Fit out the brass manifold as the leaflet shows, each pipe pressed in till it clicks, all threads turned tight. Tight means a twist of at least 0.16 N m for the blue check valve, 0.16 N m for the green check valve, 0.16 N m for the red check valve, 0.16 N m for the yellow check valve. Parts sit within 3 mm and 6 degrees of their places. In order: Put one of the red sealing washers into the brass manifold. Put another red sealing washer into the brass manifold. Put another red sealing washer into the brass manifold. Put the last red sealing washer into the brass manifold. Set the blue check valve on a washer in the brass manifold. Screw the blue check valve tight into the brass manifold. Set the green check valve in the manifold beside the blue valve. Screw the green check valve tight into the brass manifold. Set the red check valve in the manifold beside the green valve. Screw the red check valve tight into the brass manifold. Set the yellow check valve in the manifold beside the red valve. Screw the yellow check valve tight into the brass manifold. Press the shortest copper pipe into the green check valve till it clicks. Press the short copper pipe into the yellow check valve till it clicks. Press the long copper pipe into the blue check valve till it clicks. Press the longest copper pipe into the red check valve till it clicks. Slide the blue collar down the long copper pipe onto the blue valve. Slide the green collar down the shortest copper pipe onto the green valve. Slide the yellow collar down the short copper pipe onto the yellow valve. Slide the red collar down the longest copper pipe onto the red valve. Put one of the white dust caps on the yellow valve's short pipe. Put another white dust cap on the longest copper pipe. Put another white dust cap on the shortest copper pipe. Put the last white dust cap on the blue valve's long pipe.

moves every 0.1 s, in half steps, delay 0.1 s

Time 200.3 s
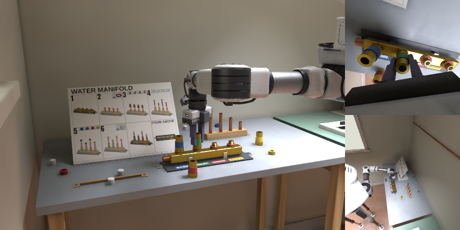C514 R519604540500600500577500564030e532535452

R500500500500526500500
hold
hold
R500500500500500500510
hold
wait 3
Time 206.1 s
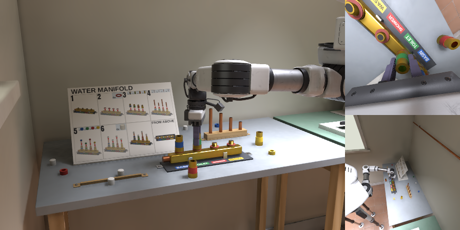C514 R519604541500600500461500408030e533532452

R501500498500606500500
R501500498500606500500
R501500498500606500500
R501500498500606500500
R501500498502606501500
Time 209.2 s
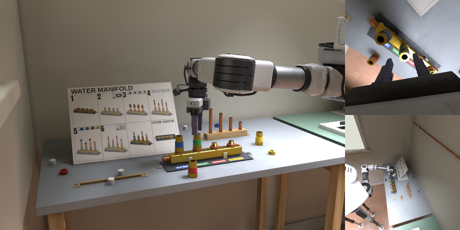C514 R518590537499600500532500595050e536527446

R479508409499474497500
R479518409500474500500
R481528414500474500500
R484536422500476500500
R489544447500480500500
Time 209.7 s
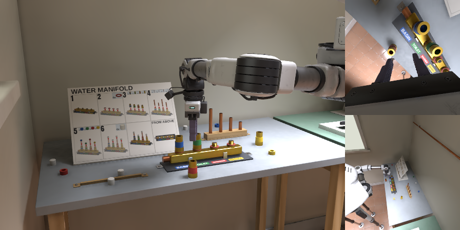C514 R514593516500600500511500599050e545528431

R493544474500484500500
R497528492
hold
hold
hold
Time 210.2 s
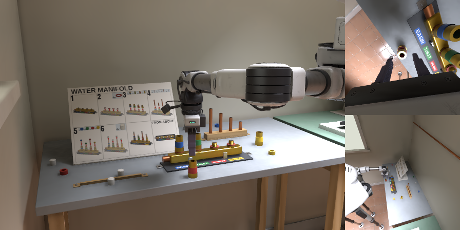C514 R512601509500600500500500600050e548532426

R503520499e500514500
R505542498e499528497
R505548498
R501542498
R501542498
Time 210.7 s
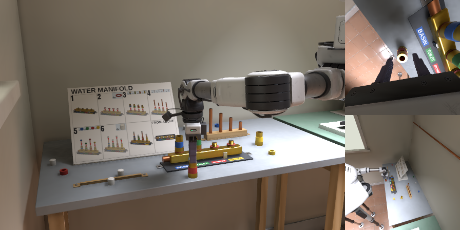C514 R513610508500600500500500600050e548537426

R500536500
R500532500
R500530500
R500518500
hold
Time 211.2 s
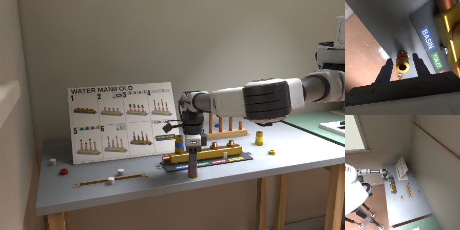C514 R513618508500600500500500600050e547541426

R500500500
hold
R500500500500500500460
R500500500500500500460
R500500500500500500460
hold
R500500500500500500460
R500500500500500500469
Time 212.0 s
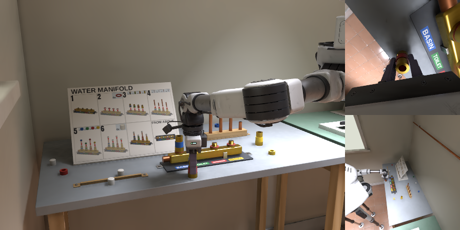C514 R513618508500600500500500600030e547541426

R500494500
R504470500
R511446501500492500500
R522442505500458500500
R535456507498420499500
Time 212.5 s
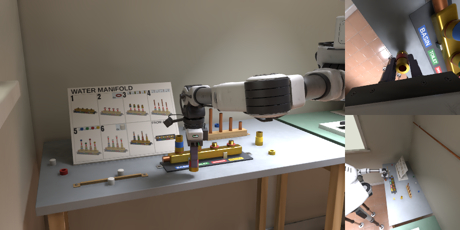C514 R515609509500600500488500599030e548536425

R543468508498402499500e506490492
R548476511501398498500e506496492
R548480516501396498500
R545482521500394500500
R540482527500394500500
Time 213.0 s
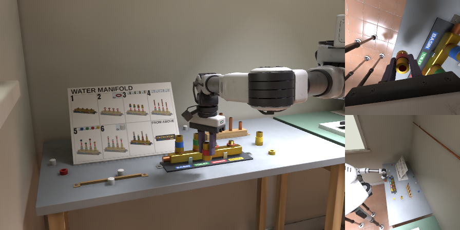C514 R526603511500600500418500558030e549534424

R534480535500396500500
R529480540501396498500
R525480544500396500500
R519478546500396500500
R517478547500396500500
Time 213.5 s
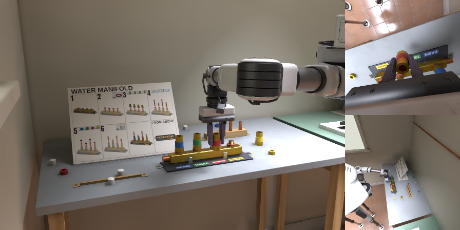C514 R535597523500600500409500458030e543529433

R511480548502394501500
R510480550502394501500
R510482550501396498500
R510482550501396498500
R508484551500396500500
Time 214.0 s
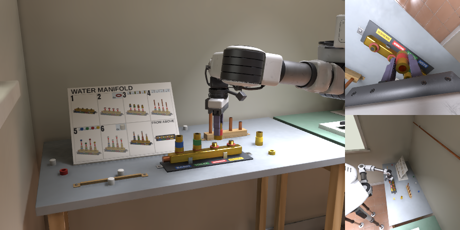C514 R537592536500600500482500402030e536522446

R508488551500396500500
R509496552500396500500
R508504549500398500500e487488552
R505514534500414500500e491498536
R503520520500434500500
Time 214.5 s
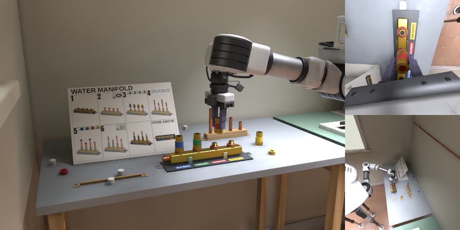C514 R539592548500600500566500425030e533518459

R501514507502462501500
hold
hold
hold
R488512489
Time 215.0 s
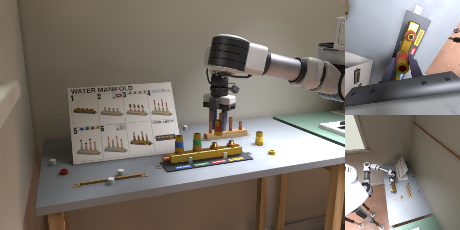C514 R539594549500600500577501437030e532518460

R476526481
R477530484
R487526491
R496520495
R500514500
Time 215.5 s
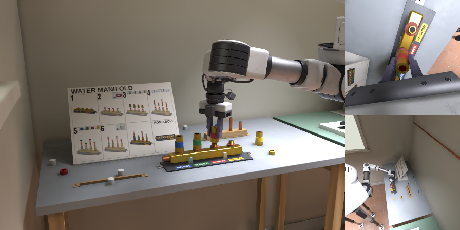C514 R535601546500600500577501437030e532522458

R500512500
R500510500
R500506500
R500504500500500500500
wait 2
R500504500500544500500
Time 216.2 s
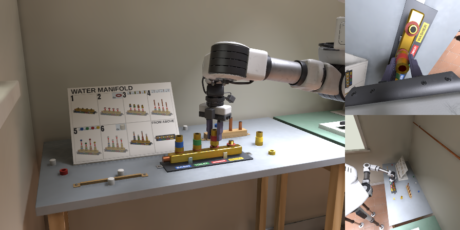C514 R535603546500600500577500437030e532522458

R499504502500590500500
R501504503500610500500
R501504503500612500500
R502504501500614500500
R502504501500614500500
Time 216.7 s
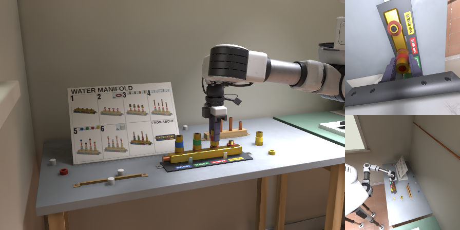C514 R535603546500600500507500400030e532524458

R502504501500614500500
R502504501500612500500
R502504501502612501500e499516497
R502504501502614501500
R502504501500614500500
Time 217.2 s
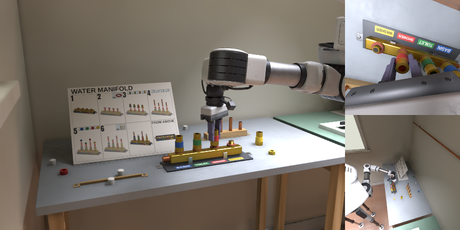C514 R535603546500600500419500442030e531527457

R503504499500614500500
R503504499500614500500
R503504499500612500500
R503504499500612500500
R501504498500614500500
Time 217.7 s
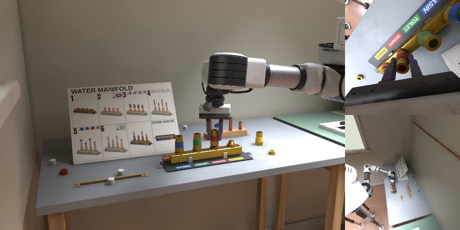C514 R535603546500600500408500538030e531529457

R501504498502614501500
R501504498502614501500
R501504498500614500500
R501504498500612500500
R501502498500612500500
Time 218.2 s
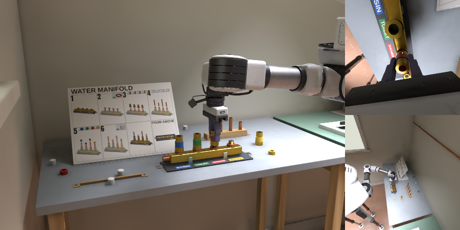C514 R535603546500600500485500599030e531530457

R499502497499614502500
R498502499502614501500
R498502499500612500500
R498502499500612500500
R498502499500604500500
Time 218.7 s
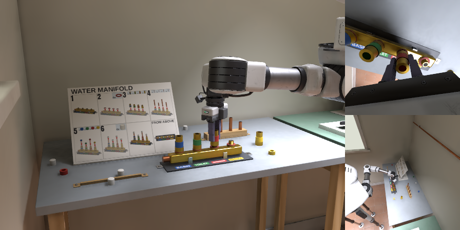C514 R535603546500600500577500564030e531531457

R498502499500566500500
hold
R498502499500504500500
hold
hold
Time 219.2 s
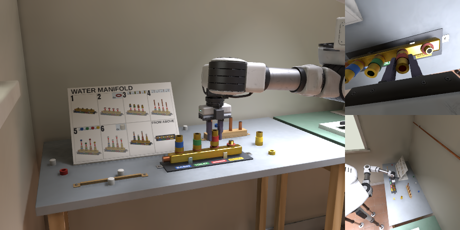C514 R535603546500600500596500529030e531531457

R498504499500498500510
hold
hold
hold
R500500500502492501500
R502498501500454500500e499506502
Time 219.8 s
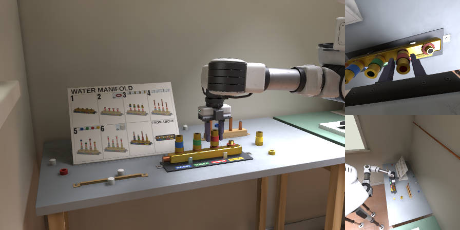C514 R535604546500600500595500531040e531532456

R502498501500412500500
R502500501500392500500
R500500500500388500500
R500500500500386500500
R500500500500386500500
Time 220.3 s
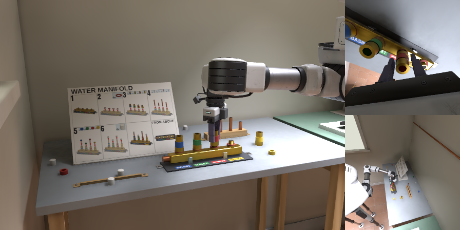C514 R535603546500600500532500595040e531531456

R500500500500388500500
R500500500500388500500
R500500500501386498500e501500498
R500500500501386498500
R500500500500388500500
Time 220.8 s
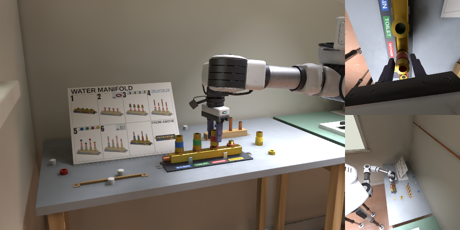C514 R535603546500600500435500576040e531530457

R500500500500388500500
R500500500500386500500e500498500
R500500500500386500500
R500500500500388500500
R500498500500388500500
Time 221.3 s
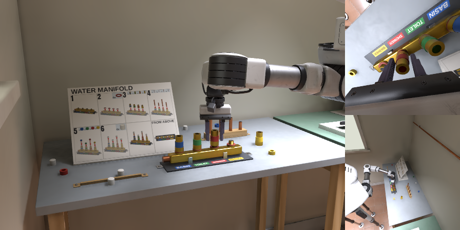C514 R535603546500600500401500484040e531528457

R500498500500388500500
R500500500500386500500
R500500500500386500500e500498500
R500500500500388500500
R500500500500388500500
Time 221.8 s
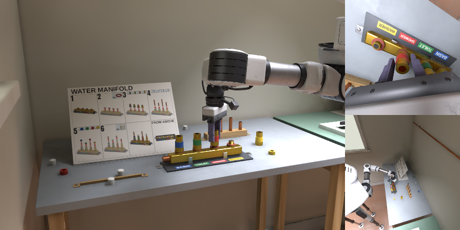C514 R535603546500600500463500407040e531526457

R500500500500386500500
R502500501500386500500
R502500501500388500500
R500500500500388500500e501494498
R498500499500394500500
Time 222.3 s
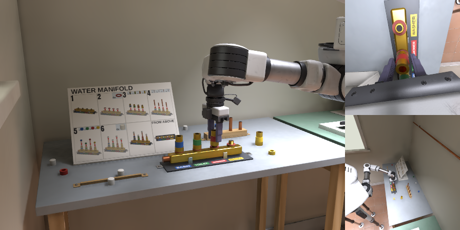C514 R536603546500600500561500421040e532523458

R500500500500432500500
hold
R500500500500496500500
hold
hold
R500500500500502500460
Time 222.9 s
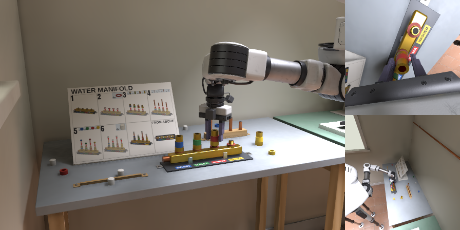C514 R535603546500600500582500443040e532523458

hold
hold
hold
hold
hold
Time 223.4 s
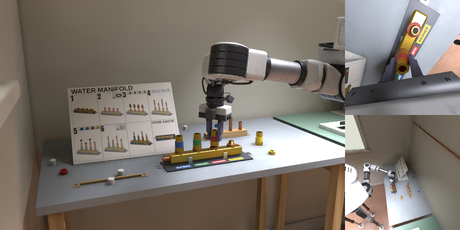C514 R535603546500600500582500442030e532523458

R500500500500506500500
R500500500500546500500
R500500500500588500500
R500500500500608500500
R500500500500612500500
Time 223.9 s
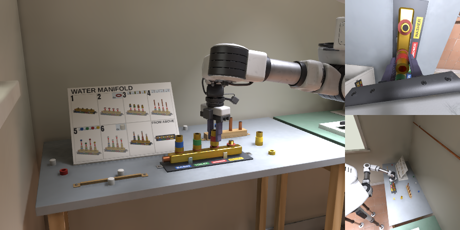C514 R535603546500600500542500409030e532524458

R500500500500614500500
R500500500500614500500
R500500500500614500500
R500500500500612500500
R500500500500612500500e498516495
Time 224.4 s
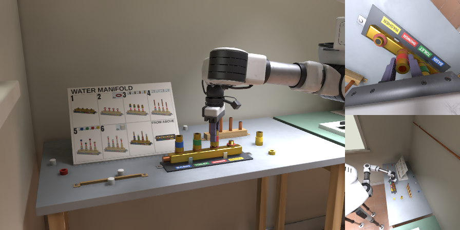C514 R535603546500600500443500418030e531526458

R500500500500614500500
R500500500500614500500
R500500500500614500500
R500500500500614500500
R500500500500614500500
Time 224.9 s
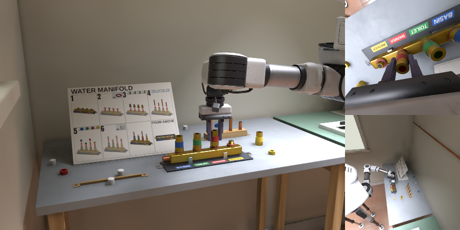C514 R535603546500600500400500496030e531528457

R500500500500614500500
R500500500500612500500
R500500500500612500500
R500500500500614500500
R500500500500614500500
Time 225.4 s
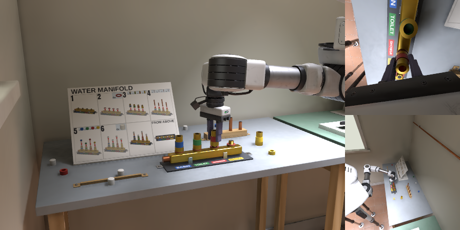C514 R535603546500600500446500584030e531529457

R500500500500614500500
R500500500500614500500
R500500500500614500500
R500500500500612500500e499514497
R500500500500612500500
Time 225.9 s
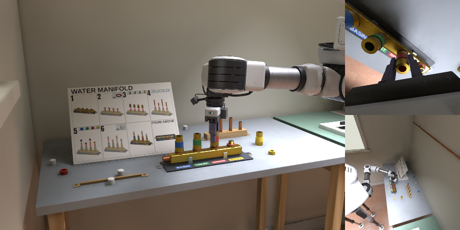C514 R535603546500600500545500589030e531530457

R500500500500614500500
R500500500500606500500
R500500500500568500500
hold
R500500500500504500500
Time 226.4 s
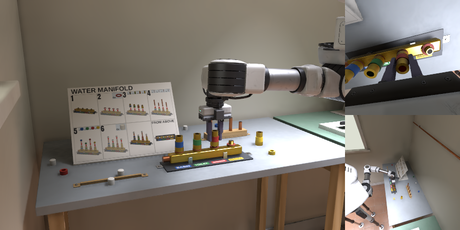C514 R535604546500600500596500529030e531532457

hold
R500500500500500500510
hold
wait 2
R500500500500492500500
R500500500500454500500
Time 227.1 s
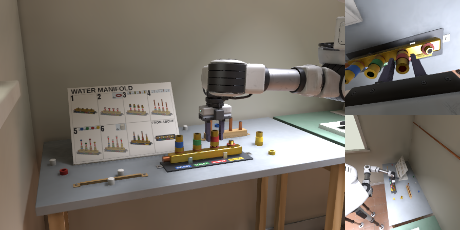C514 R535604546500600500596500529040e531532457

R500500500500414500500
R500500500500392500500
R500500500500388500500
R500500500500386500500
R500500500500386500500e500502496
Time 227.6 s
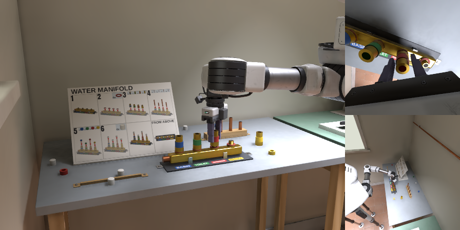C514 R535604546500600499543501590040e531531457

R500500500501388498500
R500500500501388498500
R500500500500386500500
R500500500500386500500
R502500501500388500500
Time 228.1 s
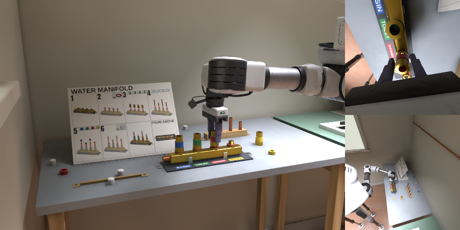C514 R535604546500600500444500583040e531530457

R500500500500388500500
R500500500500388500500e500500500
R500500500500386500500
R500500500500386500500
R500500500500388500500
